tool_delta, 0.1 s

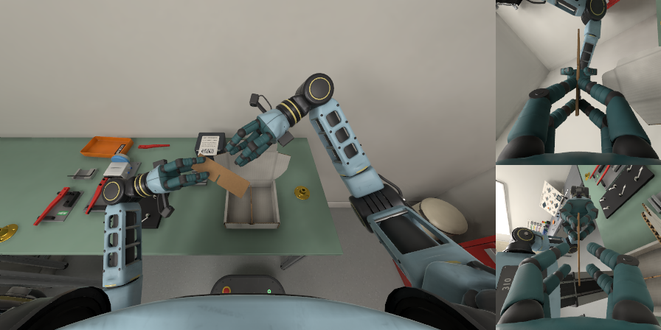R -24 290 256, -78 42 -46, 14 84 52, 23, tips 19 -20 131, 19 20 131, -19 20 131, -19 -20 131. L -107 317 238, 95 -27 14, 16 83 53, 0, tips 19 5 130, 19 -7 131, -19 -7 130, -19 6 130. Base. Head 0 52. Camera 1432, 0 79 61, 100 0 0

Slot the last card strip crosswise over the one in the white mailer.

R498500504500500500499t500500500i500500500m500500500r500500500 L500500500500500500500t500478487i500535474m500533476r500468477 B500500500 E499500
